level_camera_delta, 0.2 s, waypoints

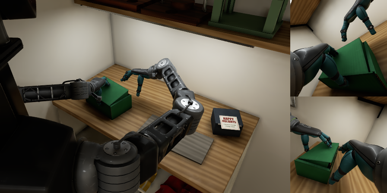R -73 661 975, -48 87 -6, -65 -30 70, 96, tips 15 -12 123, 25 106 124, 4 107 125, -13 107 121. L -210 686 948, 8 91 41, -31 41 -86, 96, tips 17 10 123, 22 -106 124, 4 -106 125, -12 -107 122. Base. Camera 778, 0 60 80, 100 0 0

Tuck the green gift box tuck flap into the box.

R518471498500500500499t500500500i497500500m500499500r500499501 L500508502486500505500t501498501i500501501m500500500r500501499 B500500500
